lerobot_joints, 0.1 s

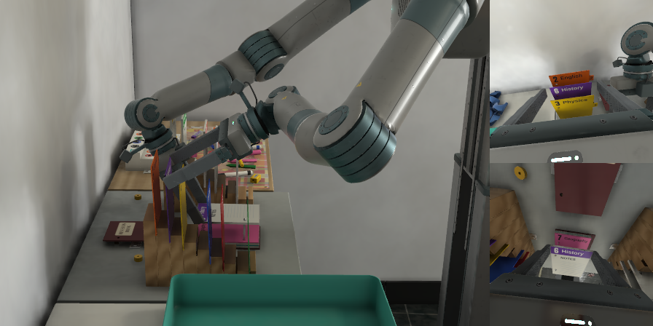R joints 51 -4 -59 40 60 -100 40, 562 6 76, -47 2 -88, -4 -100 0, 104. L joints 42 44 -83 126 -14 -80 87, 603 190 245, 87 -1 -50, -1 -100 0, 128. Torso joints 901. Base. Camera 477 1567 760, -1 -94 -34, -100 1 1
{"right_j1.pos": 51.0, "right_j2.pos": -3.9, "right_j3.pos": -59.5, "right_j4.pos": 39.6, "right_j5.pos": 59.5, "right_j6.pos": -99.6, "right_j7.pos": 39.6, "right_grip.pos": 81, "left_j1.pos": 42.1, "left_j2.pos": 44.5, "left_j3.pos": -83.1, "left_j4.pos": 125.5, "left_j5.pos": -13.5, "left_j6.pos": -79.6, "left_j7.pos": 87.3, "left_grip.pos": 100, "t1.pos": 900.8, "forward.pos": 0.0, "left.pos": 0.0, "turn_left.pos": 0.0}

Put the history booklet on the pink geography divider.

{"right_j1.pos": 51.0, "right_j2.pos": -4.1, "right_j3.pos": -59.5, "right_j4.pos": 39.1, "right_j5.pos": 59.5, "right_j6.pos": -99.4, "right_j7.pos": 39.3, "right_grip.pos": 75, "left_j1.pos": 42.0, "left_j2.pos": 44.5, "left_j3.pos": -83.1, "left_j4.pos": 125.5, "left_j5.pos": -13.5, "left_j6.pos": -79.6, "left_j7.pos": 87.4, "left_grip.pos": 100, "t1.pos": 900.8, "forward.pos": 0.0, "left.pos": 0.0, "turn_left.pos": 0.0}
